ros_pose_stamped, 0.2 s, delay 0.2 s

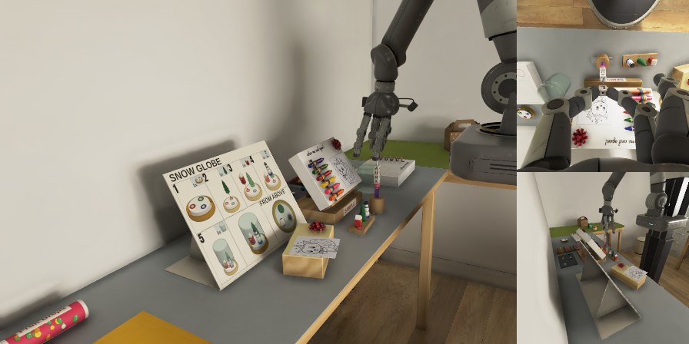R 423 -144 222, 9 -1 -100, 4 100 0, 10, tips 0 -18 175, 30 94 176, 0 15 177, -30 94 177. Camera 4 1113 518, 56 -79 -27, -82 -56 -6
pose: {position: {x: 0.4229, y: -0.1444, z: 0.2223}, orientation: {x: 0.020, y: 0.999, z: -0.003, w: 0.045}}
gripper: {position: 0.0099}
thumb: {thumb_x: 0.0000, thumb_y: -0.0179, thumb_z: 0.1753}
index: {index_x: 0.0303, index_y: 0.0944, index_z: 0.1762}
middle: {middle_x: 0.0000, middle_y: 0.0152, middle_z: 0.1774}
ring: {ring_x: -0.0303, ring_y: 0.0944, ring_z: 0.1766}

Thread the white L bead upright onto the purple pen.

pose: {position: {x: 0.4230, y: -0.1444, z: 0.2144}, orientation: {x: 0.012, y: 0.999, z: -0.002, w: 0.045}}
gripper: {position: 0.0000}
thumb: {thumb_x: 0.0000, thumb_y: -0.0096, thumb_z: 0.1724}
index: {index_x: 0.0303, index_y: 0.0941, index_z: 0.1763}
middle: {middle_x: 0.0000, middle_y: 0.0028, middle_z: 0.1724}
ring: {ring_x: -0.0303, ring_y: 0.0941, ring_z: 0.1768}
